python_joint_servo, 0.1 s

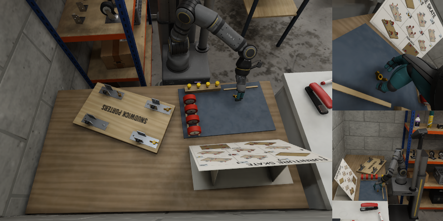R joints -8 12 55 115 -55 59 102, 347 289 40, 0 0 -100, 98 -18 0, 45, tips 12 10 105, 20 69 106, 6 67 105. Torso joints 410. Base. Camera 842 -33 890, -44 -4 -90, 1 100 -5
arm.servo_j([-0.136, 0.202, 0.952, 2.013, -0.958, 1.021, 1.779])
arm.gripper.move(0.045)
arm.move_thumb(0.012, 0.010, 0.105)
arm.move_index(0.020, 0.069, 0.106)
arm.move_middle(0.006, 0.067, 0.105)
torso.move(0.410)
base.move(0.000, 0.000, 0.000)

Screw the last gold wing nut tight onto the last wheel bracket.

arm.servo_j([-0.149, 0.230, 0.938, 2.050, -1.012, 0.978, 1.810])
arm.gripper.move(0.038)
arm.move_thumb(0.012, 0.014, 0.105)
arm.move_index(0.020, 0.064, 0.106)
arm.move_middle(0.006, 0.062, 0.105)
